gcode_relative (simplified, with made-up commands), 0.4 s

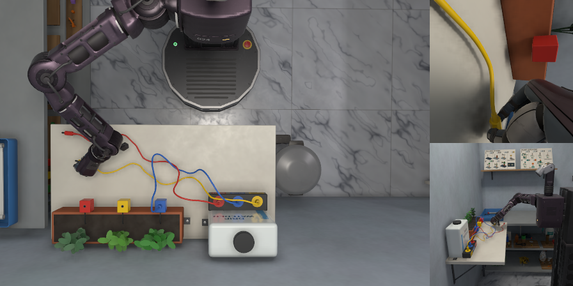R 490 -443 21, -14 -67 -73, 97 -23 2, 2, tips 13 28 104, 13 50 105, 6 37 54, -8 34 48, -18 34 44. Base. Camera 397 -21 1207, 2 2 -100, 0 100 2

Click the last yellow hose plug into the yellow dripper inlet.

G91 G1 X5.2 Y5.9 Z46.7 A11.8 B-7.3 C-6.4 S0.0
M100 (thumb) -0.9 1.3 -0.1
M100 (middle) 0.1 1.1 -1.5
M100 (little) -0.1 0.9 -0.6
